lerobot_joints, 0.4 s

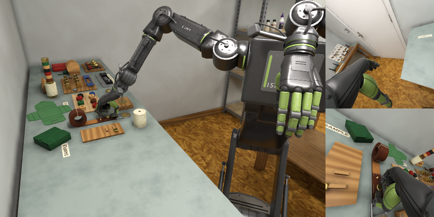R joints 47 122 -102 101 42 -25 100, 118 -715 869, -1 1 -100, 29 -96 -1, 12, tips 18 28 106, 18 66 108, 6 44 74, -10 40 66, -21 39 59. L joints 115 8 -86 102 79 -95 93, 421 -65 1149, 0 0 -100, -100 0 0, 96, tips 15 12 123, 21 -106 124, 4 -106 125, -13 -107 122, -28 -104 102. Torso joints 432. Base. Camera 941 -175 1400, -85 -28 -45, -32 95 1
{"right_j1.pos": 47.4, "right_j2.pos": 122.1, "right_j3.pos": -102.3, "right_j4.pos": 101.3, "right_j5.pos": 41.9, "right_j6.pos": -25.3, "right_j7.pos": 99.9, "right_grip.pos": 13, "right_thumb_x.pos": 17.6, "right_thumb_y.pos": 27.7, "right_thumb_z.pos": 106.1, "right_index_x.pos": 17.6, "right_index_y.pos": 66.0, "right_index_z.pos": 107.6, "right_middle_x.pos": 5.8, "right_middle_y.pos": 43.9, "right_middle_z.pos": 74.2, "right_ring_x.pos": -9.6, "right_ring_y.pos": 40.5, "right_ring_z.pos": 66.3, "right_little_x.pos": -21.5, "right_little_y.pos": 39.5, "right_little_z.pos": 59.3, "left_j1.pos": 115.1, "left_j2.pos": 8.4, "left_j3.pos": -85.7, "left_j4.pos": 102.5, "left_j5.pos": 79.1, "left_j6.pos": -94.9, "left_j7.pos": 93.3, "left_grip.pos": 100, "left_thumb_x.pos": 15.0, "left_thumb_y.pos": 12.0, "left_thumb_z.pos": 123.1, "left_index_x.pos": 21.1, "left_index_y.pos": -105.6, "left_index_z.pos": 124.2, "left_middle_x.pos": 4.0, "left_middle_y.pos": -106.2, "left_middle_z.pos": 125.3, "left_ring_x.pos": -12.6, "left_ring_y.pos": -106.9, "left_ring_z.pos": 121.5, "left_little_x.pos": -28.1, "left_little_y.pos": -104.4, "left_little_z.pos": 102.2, "t1.pos": 431.9, "forward.pos": 0.0, "left.pos": 0.0, "turn_left.pos": 0.0}

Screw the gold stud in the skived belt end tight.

{"right_j1.pos": 47.7, "right_j2.pos": 121.6, "right_j3.pos": -102.6, "right_j4.pos": 100.8, "right_j5.pos": 41.8, "right_j6.pos": -25.4, "right_j7.pos": 100.2, "right_grip.pos": 5, "right_thumb_x.pos": 17.6, "right_thumb_y.pos": 32.7, "right_thumb_z.pos": 106.1, "right_index_x.pos": 17.6, "right_index_y.pos": 61.0, "right_index_z.pos": 107.6, "right_middle_x.pos": 6.2, "right_middle_y.pos": 44.0, "right_middle_z.pos": 74.0, "right_ring_x.pos": -9.6, "right_ring_y.pos": 40.5, "right_ring_z.pos": 66.0, "right_little_x.pos": -21.3, "right_little_y.pos": 39.5, "right_little_z.pos": 58.8, "left_j1.pos": 115.1, "left_j2.pos": 8.4, "left_j3.pos": -85.7, "left_j4.pos": 102.5, "left_j5.pos": 79.1, "left_j6.pos": -94.9, "left_j7.pos": 93.3, "left_grip.pos": 100, "left_thumb_x.pos": 15.0, "left_thumb_y.pos": 12.0, "left_thumb_z.pos": 123.1, "left_index_x.pos": 21.1, "left_index_y.pos": -105.6, "left_index_z.pos": 124.2, "left_middle_x.pos": 4.0, "left_middle_y.pos": -106.2, "left_middle_z.pos": 125.3, "left_ring_x.pos": -12.6, "left_ring_y.pos": -106.9, "left_ring_z.pos": 121.5, "left_little_x.pos": -28.2, "left_little_y.pos": -104.4, "left_little_z.pos": 102.2, "t1.pos": 431.9, "forward.pos": 0.1, "left.pos": 0.1, "turn_left.pos": 0.0}
